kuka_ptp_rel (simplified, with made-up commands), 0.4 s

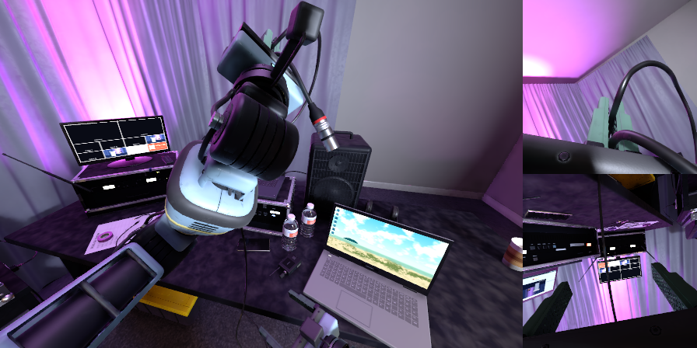R joints 15 12 -33 119 -139 43 147, 399 43 195, 51 82 -26, -86 50 -9, 99. L joints 87 7 -41 119 -31 -80 -8, 493 99 756, 84 11 54, 47 -65 -60, 6. Torso joints 491. Head 14 26. Camera 137 23 697, 87 22 -44, 25 -97 0

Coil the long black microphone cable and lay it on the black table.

R: PTP_REL {A1 0.73, A2 -2.93, A3 0.34, A4 -1.22, A5 -2.39, A6 2.21, A7 0.20}
L: PTP_REL {A1 -0.06, A2 0.10, A3 0.08, A4 0.04, A5 0.07, A6 0.06, A7 0.02}
L: GRIP(0.1)
